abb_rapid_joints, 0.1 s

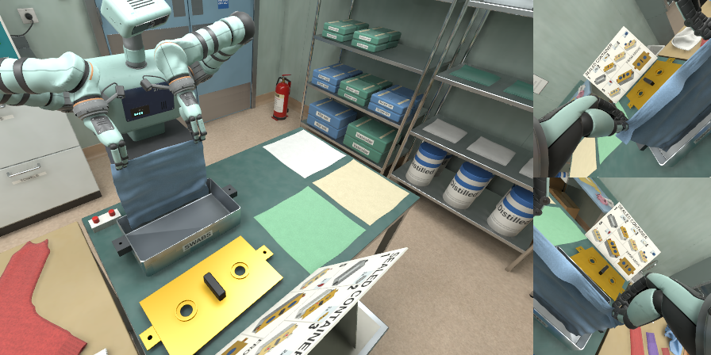R joints 132 84 -95 114 -116 85 -145, 525 -223 1096, 0 -1 -100, 100 0 0, 0, tips 12 34 103, 17 43 105, 3 43 104. L joints 139 41 -93 98 118 -92 114, 511 -28 1094, 1 1 -100, -100 -1 -1, 0, tips 14 -49 101, 18 -59 105, 4 -58 104. Torso joints 172. Base. Camera 1123 -320 1517, -56 52 -65, 64 76 6
T_ROB_R: MoveAbsJ [132.3,83.6,-94.7,114.3,-116.0,85.3,-144.7], vmax, fine, tool0;
T_ROB_R: g_MoveTo 0.0;
T_ROB_R: Set_thumb [11.6,33.9,102.7];
T_ROB_R: Set_index [17.1,43.2,104.6];
T_ROB_R: Set_middle [3.3,43.2,104.1];
T_ROB_L: MoveAbsJ [139.1,41.4,-92.6,97.7,117.5,-91.7,114.1], vmax, fine, tool0;
T_ROB_L: g_MoveTo 0.0;
T_ROB_L: Set_thumb [13.8,-49.1,101.4];
T_ROB_L: Set_index [17.8,-58.6,105.3];
T_ROB_L: Set_middle [3.8,-57.8,104.0];
Set_torso [172.1];
Set_base [0.0,0.0,0.0];

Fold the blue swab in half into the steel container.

T_ROB_R: MoveAbsJ [129.9,83.5,-95.0,116.0,-117.8,83.1,-141.7], vmax, fine, tool0;
T_ROB_R: Set_thumb [14.7,45.3,98.1];
T_ROB_R: Set_index [16.7,34.4,100.7];
T_ROB_R: Set_middle [3.6,39.9,102.5];
T_ROB_L: MoveAbsJ [137.5,41.3,-93.4,99.4,114.8,-90.2,115.4], vmax, fine, tool0;
T_ROB_L: Set_thumb [15.0,-60.5,95.4];
T_ROB_L: Set_index [17.1,-44.9,101.4];
T_ROB_L: Set_middle [3.9,-57.4,103.9];
Set_base [-0.1,0.1,0.0];
